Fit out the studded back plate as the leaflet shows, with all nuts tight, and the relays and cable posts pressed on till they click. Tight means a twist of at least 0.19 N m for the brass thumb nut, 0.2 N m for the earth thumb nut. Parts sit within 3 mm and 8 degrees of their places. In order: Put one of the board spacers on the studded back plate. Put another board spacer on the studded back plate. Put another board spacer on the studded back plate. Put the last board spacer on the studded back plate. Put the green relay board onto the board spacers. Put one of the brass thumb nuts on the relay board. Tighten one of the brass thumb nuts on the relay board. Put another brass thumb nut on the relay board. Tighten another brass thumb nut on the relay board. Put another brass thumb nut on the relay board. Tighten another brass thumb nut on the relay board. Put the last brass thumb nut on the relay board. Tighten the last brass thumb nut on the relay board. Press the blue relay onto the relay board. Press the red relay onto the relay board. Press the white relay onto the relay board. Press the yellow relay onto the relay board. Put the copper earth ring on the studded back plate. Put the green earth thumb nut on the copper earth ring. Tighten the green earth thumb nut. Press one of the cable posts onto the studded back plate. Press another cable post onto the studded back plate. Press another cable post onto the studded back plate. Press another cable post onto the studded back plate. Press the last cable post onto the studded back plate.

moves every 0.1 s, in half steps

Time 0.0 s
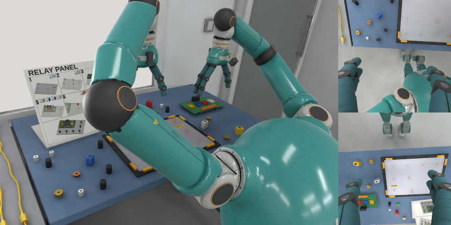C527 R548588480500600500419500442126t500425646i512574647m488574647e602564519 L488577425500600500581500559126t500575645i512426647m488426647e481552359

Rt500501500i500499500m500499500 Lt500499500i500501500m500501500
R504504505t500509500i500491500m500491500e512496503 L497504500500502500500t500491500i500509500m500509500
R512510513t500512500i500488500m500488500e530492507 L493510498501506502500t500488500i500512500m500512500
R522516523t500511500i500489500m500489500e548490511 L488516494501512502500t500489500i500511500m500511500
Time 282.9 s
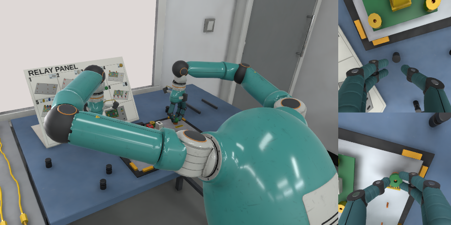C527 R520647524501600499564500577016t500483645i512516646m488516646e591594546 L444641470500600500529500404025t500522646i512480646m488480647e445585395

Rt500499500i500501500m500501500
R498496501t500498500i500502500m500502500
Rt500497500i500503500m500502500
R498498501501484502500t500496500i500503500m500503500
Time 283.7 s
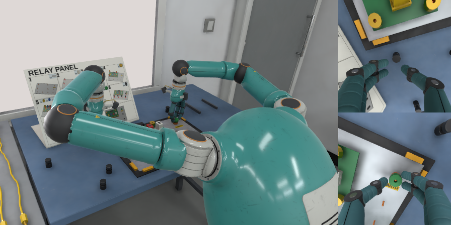C527 R519646524500600500544500590026t500478645i512521647m488521646e592593546 L444641470500600500529500404025t500522646i512480646m488480647e445585395

R500500500500460500500t500499500i500501499m500501500
R502500499500434500500
R502498499500408500500i500501500m500501501e500500500
R502498499500396500500t500499500i500501500
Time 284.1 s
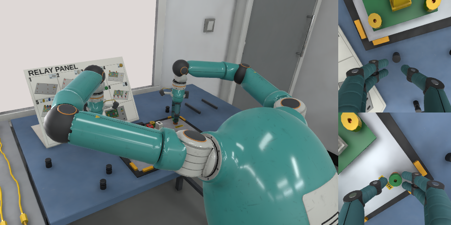C527 R520646524500600500490500599028t500477645i512522646m488522646e592594546 L444641470500600500529500404025t500522646i512480646m488480647e445585395

R501498502500392500500
R501500502500392500500
R501498502500392500500e500500500
R503498500500392500500
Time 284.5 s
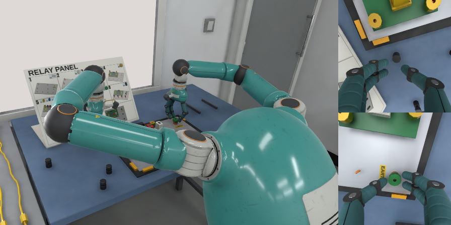C527 R520645524500600499426501568029t500477645i512523646m488523647e592595546 L444641470500600500529500404025t500522646i512480646m488480647e445585395

R501498502501394502500
R500502500501392502500
R498500501500392500500
R500500503500392500500e500500500
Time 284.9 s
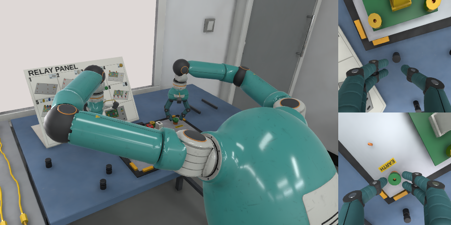C527 R520645524500600499402500482029t500477645i512523646m488523647e591597546 L444641470500600500529500404025t500522646i512480646m488480647e445585395

R501500502500392500500
R500500500501392502500
R498500501500394500500
R498500501500394500500
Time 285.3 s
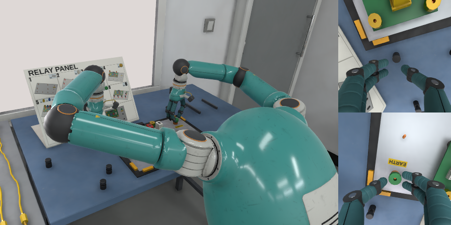C527 R520645525500600499445499416029t500477645i512523646m488523647e591598546 L444641470500600500529500404025t500522646i512480646m488480647e445585395

R498502501501392502500e500498500
R498502501501392502500
R500502500500392500500
R499504498502392499500
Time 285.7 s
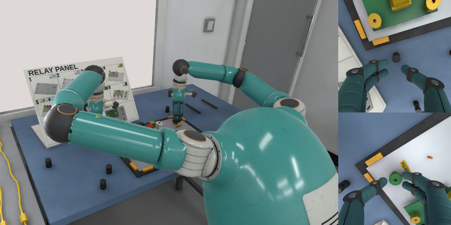C527 R520646525500600499524499403029t500477645i512523646m488523647e591599546 L444641470500600500529500404025t500522646i512480646m488480647e445585395

R497502500501394502500t500503501i500497501m500495500
R497502500501392502500t500504501i500496501e500500500
R499502498500400500500t500504500i500495500m500495500
R500502500500438500500t500506500i500499500m500494500
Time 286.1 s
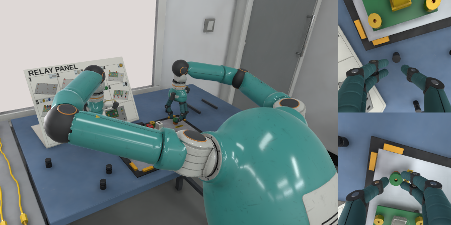C527 R519646524500600499581500441022t500480646i512520647m488519647e591600546 L444641470500600500529500404025t500522646i512480646m488480647e445585395

R500504500500478500500t500502499i500498499m500499499
Rt500508498i500493498m500494498
R501504502t500516493i500485495m500488495
Rt500523488i500480492m500481492
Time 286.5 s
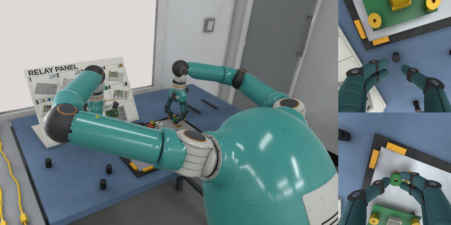C527 R519646524500600499586500449018t500483645i512518647m488517646e590601546 L444641470500600500529500404025t500522646i512480646m488480647e445585395

hold
R501502502500508500500t500523489i500481493m500482493
R501500502500542500500t500522490i500481493
R501500502500580500500
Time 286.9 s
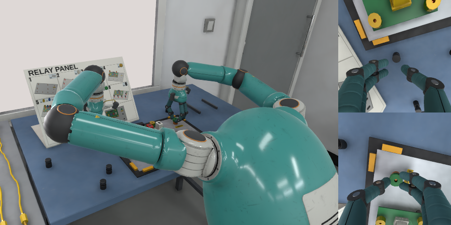C527 R519647524500600499578500438016t500484644i512517646m488516646e591601546 L444641470500600500529500404025t500522646i512480646m488480647e445585395

R501500502500596500500
R501500502500600500500t500517493i500486495m500486495e503492500
R501500502500600500500t500515494i500487496m500488496
R502500499500600500500t500517493i500486495m500487496
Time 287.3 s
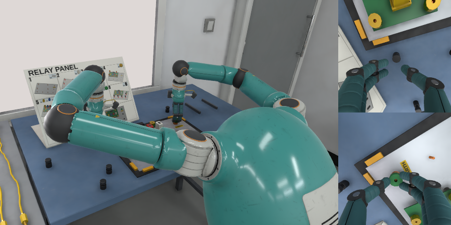C527 R520647525500600500515500401016t500483645i512518646m488516646e591600546 L444641470500600500529500404025t500522646i512480646m488480647e445585395

R502500499500600500500t500516493i500487495m500488496
R502502499499600498500e500496500
R502502499499600498500
R500500497500600500500t500517492i500486495m500487495
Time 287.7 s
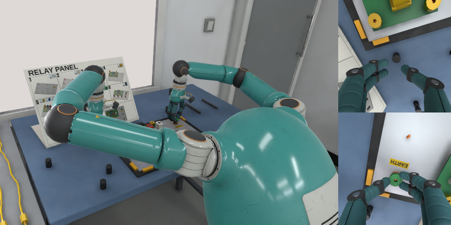C527 R520647525500600500435500424016t500483645i512517646m488516646e591599546 L444641470500600500529500404025t500522646i512480646m488480647e445585395

R500500497500600500500t500520491i500484494m500485494e503492500
R499500498500600500500t500522489i500483493m500483493
R499500498500600500500t500523489i500482493
R498500497498600501500t500521490i500484494m500485494
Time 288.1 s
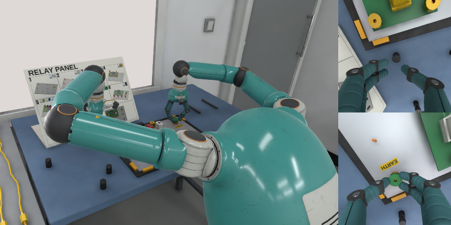C527 R520647525500600500402500480016t500483645i512517646m488515646e592598546 L444641470500600500529500404025t500522646i512480646m488480647e445585395

R498500497498600501500t500523488i500483493m500484493
R498500497500600500500e499490498
R496500498500600500500
R496500498500598500500t500523489
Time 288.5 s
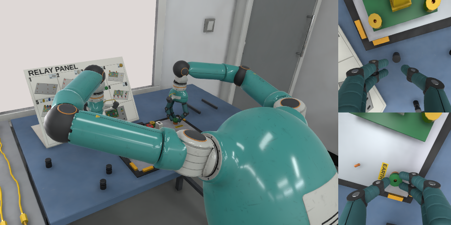C527 R520647524500600500421500561016t500483645i512516646m488515646e592597546 L444640470500600500529500404025t500522646i512480646m488480647e445585395

R496500498498582501500
R496500498498566501500
R494500499500558500500
R494500499500552500500e496492498
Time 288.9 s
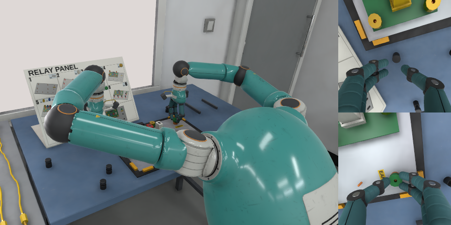C527 R520647524500600500460500592016t500483645i512516646m488515646e592597546 L444641470500600500529500404025t500522646i512480646m488480647e445585395

R496500501500540500500
R496500501500528500500
R496500501500520500500
R496500501500518503500
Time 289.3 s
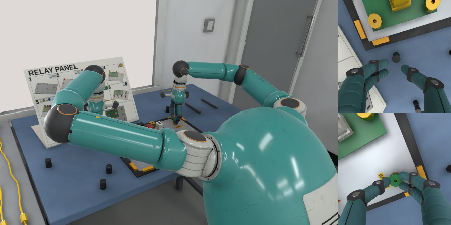C527 R520647524501600500479501598016t500483645i512516646m488516646e591596546 L444641470500600500529500404025t500522646i512480646m488480647e445585395

R496500501500520503500
R496500501500520500500
R496500501500518500500
R497500500500518500500
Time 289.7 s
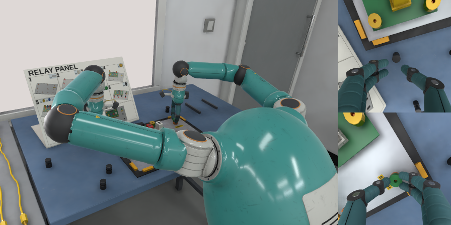C527 R520647524500600500493500600016t500483645i512516646m488516646e592596546 L444641470500600500529500404025t500522646i512480646m488480647e445585395

R497500500500520500500
R498500501500520500500
R498500501500520500500
R498500501500520500500
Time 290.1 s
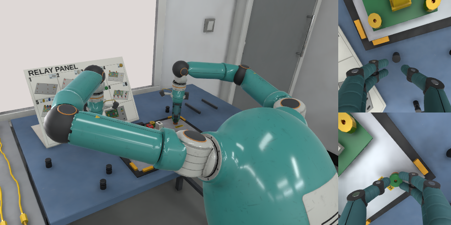C527 R520647524500600500508500600016t500483645i512516646m488516646e591596546 L444641470500600500529500404025t500522646i512480646m488480647e445585395

R498500501500520500500
R498500501498520501500
R498500501498520501500
R498500501500520500500
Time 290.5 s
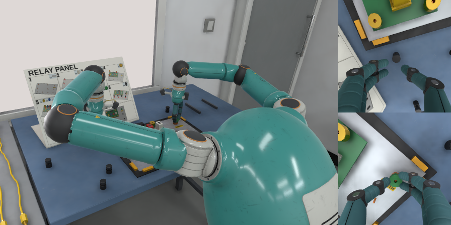C527 R520647524500600499522501598016t500483645i512516646m488517646e592596546 L444641470500600500529500404025t500522646i512480646m488480647e445585395

R498500501500520500500i500485494m500481493
R498500501500520500500
R500500500500496500500
hold
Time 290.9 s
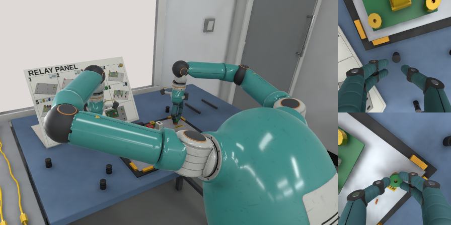C527 R520647524500600499525500597016t500483645i512515646m488517646e591596546 L444641470500600500529500404025t500522646i512480646m488480647e445585395

hold
hold
hold
Rt500517493i500489496m500486495 L512510496
Rt500505498i500497499m500496499 L521522494
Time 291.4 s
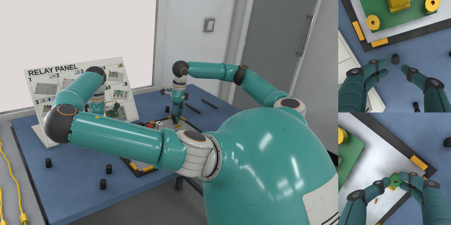C527 R520647524500600499525500597016t500483645i512516646m488517646e591596546 L446642470500600500529500404025t500522646i512480646m488480647e445586395

Rt500499500i500501500m500501500 L515534496
R500498500 L504540499
R503484500t500499500i500501500m500501500 L500538500
R508468501501500502500i500501500 L500530500t500495500i500503501m500505500
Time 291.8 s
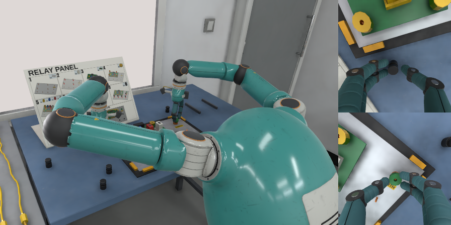C527 R520644524500600499525501597020t500481645i512518646m488519646e592595546 L447650469500600500529500404024t500521646i512480646m488480647e445588394

R536462511501492502500 L502516499i500504501m500506500
R564466522502482499500t500499500i500502500m500501500 L502506499t500495500i500505500m500506500
R584472529500474500500t500498500i500502500 Lt500495500i500506500m500506500
R595478533499466498500i500502500 Lt500495500i500506500m500506500
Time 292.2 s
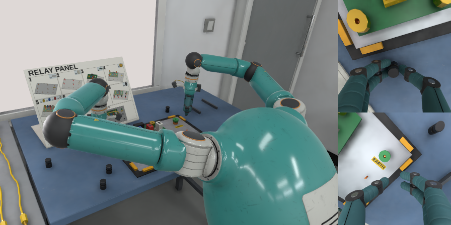C527 R535637529499600500510500600022t500480645i512519646m488519646e604592549 L447652469500600500529500404013t500516646i512485647m488486647e445588394

R598480534499462498500m500501500e602488509 Lt500499500i500503500m500506500
R597480532500462500500 Lt500495498i500504498m500504498
R598480534502462499500 Lt500485493i500511495m500510495
R598480534500462497500 Lt500477488i500516492m500515492
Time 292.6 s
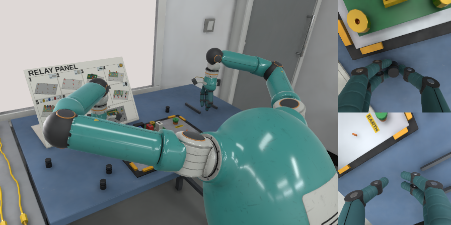C527 R554633535499600501484499599024t500479645i512520646m488520646e627590549 L447652469500600500529500404010t500515646i512486647m488489647e445588394

R600480533499462498500 Lt500482492i500514494m500511495
R597480532499462498500 Li500515494
R591480531499462498500 Li500516493
R584482529500464500500
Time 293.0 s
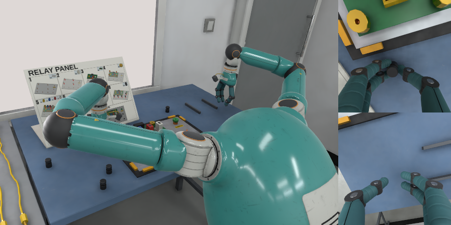C527 R578628544499600500453500589024t500479645i512520646m488520646e649588543 L447652469500600500529500404008t500513645i512485647m488491646e445588394

R567488522502470499500
R544492515502478499500
R520496507499488498500
hold
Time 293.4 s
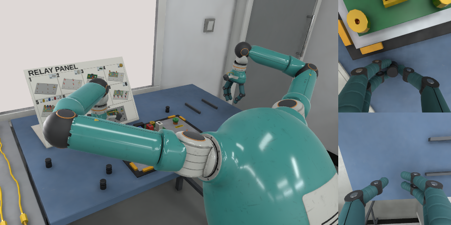C527 R586627546500600500442500581024t500479645i512520646m488520646e659586537 L447652469500600500529500404008t500513645i512486647m488491646e445588394

hold
hold
L500482500
L505462496
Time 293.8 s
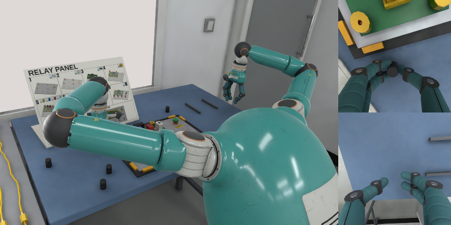C527 R586627546500600500442500581024t500479645i512520646m488520646e659586537 L447649469500600500529500404008t500513645i512486647m488491646e445588394

L525446486500504500500
L550442473500510500500i500517493m500508497
L573456465500514500500
L592474466500518500500t500483492m500509496
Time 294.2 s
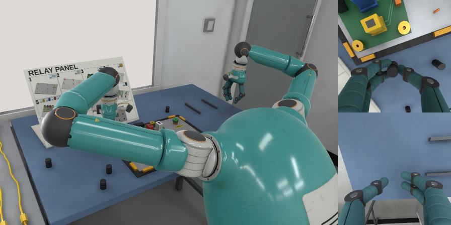C527 R586627546500600500442500581024t500479645i512520646m488520646e659586537 L457639464500600501522501403008t500513645i512486647m488491646e446585390

L603488477497520500500t500481490i500519491m500512495e502486503
L606498490499520498500t500479489i500521490m500513494e501484524
L608502506499520498500t500478489i500522490m500514494
L607502519499520498500
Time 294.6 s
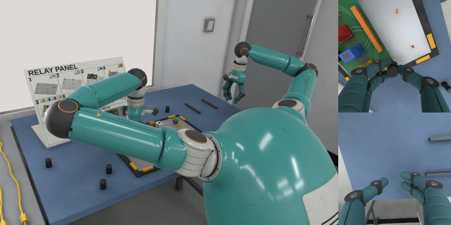C527 R586626546500600500442500581024t500479645i512520646m488520646e659586537 L483637462500600500505500400007t500512645i512486647m488491646e446582395

L605500533499520498500
L600500543500520500500
L597500549500520500500t500480490i500520491m500511495e521488617
L595500553500520497500t500485493i500517493m500507497
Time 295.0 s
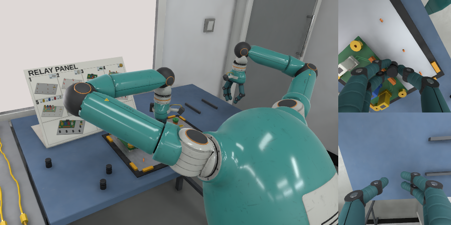C527 R586627546500600500442500581024t500479645i512520646m488520646e659586537 L503637470499600500492500400007t500512645i512486647m488491646e449580419

L592500556500520497500
L593500557500520500500
L594500555500520500500m500508497
L596502551502520499500e565492593
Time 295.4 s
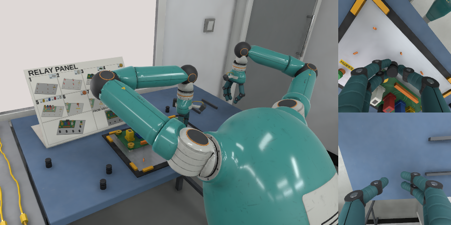C527 R586627546500600500442500581024t500479645i512520646m488520646e659586537 L526638484500600499475499403008t500513645i512486647m488491646e460579444

L594504545502520499500t500482492i500519492m500510496e567494582
L585510533502520499500t500481491i500520491m500511495e565498569
L557522519502516499500t500480490i500521490m500512494e541508544
L529528508502512499500t500479490i500522490m500513495
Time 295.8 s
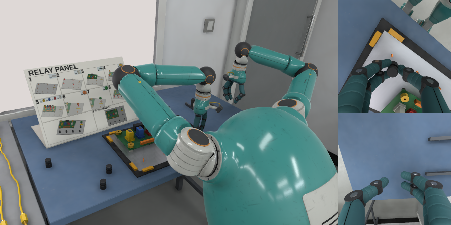C527 R586626546500600500442500581024t500479645i512520646m488520646e659586537 L542640490500600500463500407007t500512645i512486647m488491646e473579459

L510520503t500478488i500523489m500513494
hold
Lt500481490i500521490m500511495
Lt500485493i500518492m500507497
L500500500
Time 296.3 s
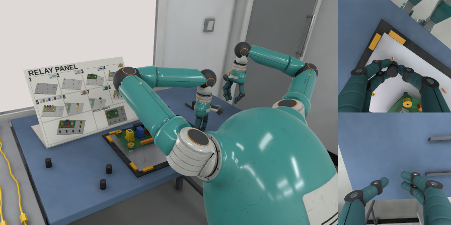C527 R586627546500600500442500581024t500479645i512520646m488520646e659586537 L543643490500600500461500408007t500512645i512486647m488491646e474580460

L504500499
L509500498m500508497
L509500498
L509502498
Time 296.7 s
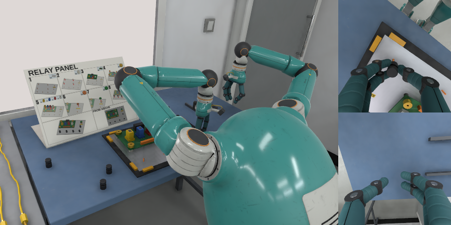C527 R586627546500600500442500581024t500479645i512520646m488520646e659586537 L544643490500600500461501408007t500513645i512486647m488491646e475580461

L506506498
L503510500
L500510500
L500510500
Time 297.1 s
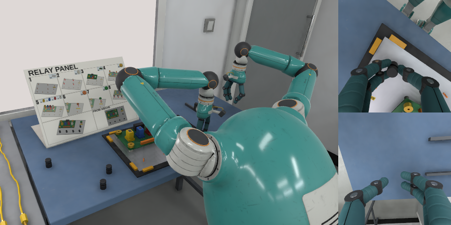C527 R586627546500600500442500581024t500479645i512520646m488520646e659586537 L545644490500600500461501408008t500513645i512486647m488491646e475581462

L500510500
L500510500t500483492i500519491m500510496
L500510500i500520491
L500510500t500482492
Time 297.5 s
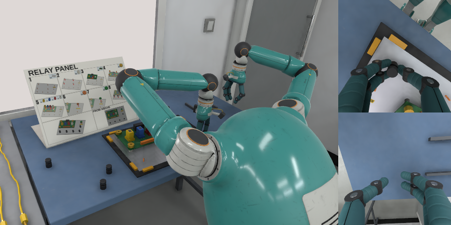C527 R586627546500600500442500581024t500479645i512520646m488520646e659586537 L545646490500600500461501408007t500513645i512486647m488491646e475582462

L500512500t500481491i500521490m500511496
L500516500t500479489i500523489m500512495
L500500500t500478489
hold
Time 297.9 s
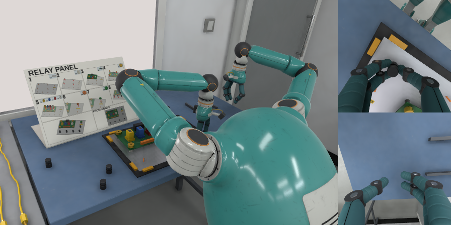C527 R586627546500600500442500581024t500479645i512520646m488520646e659586537 L545646489500600501461501408007t500512645i512486646m488492646e475582462

hold
hold
hold
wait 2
L500506500
